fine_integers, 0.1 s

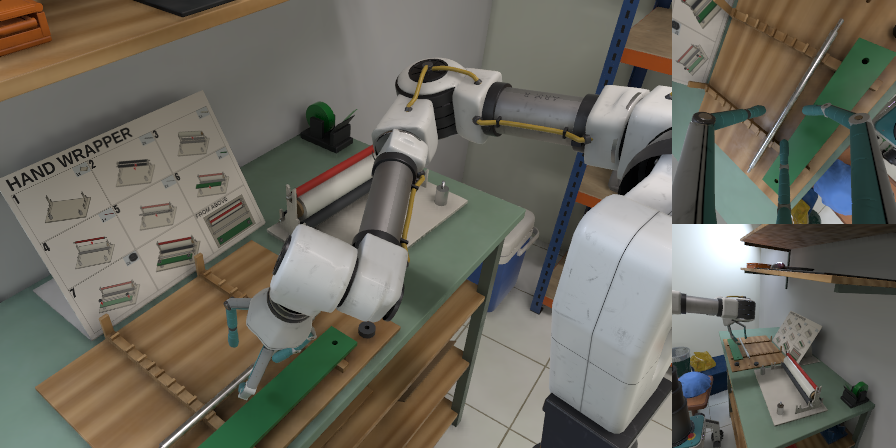R 410 218 921, 43 5 -90, -89 -13 -43, 64, tips 0 -38 199, 33 19 199, -33 19 200. Base. Camera -79 510 1616, 57 -54 -62, -68 -73 1
40983,21804,92140,-20986,18255,-4239,6407,0,-3844,19943,3333,1947,19922,-3293,1950,19994,0,0,0

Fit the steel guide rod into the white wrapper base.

41180,21825,91747,-20982,18270,-4171,6417,0,-3861,19946,3309,1923,19917,-3325,1958,19998,-1,6,0
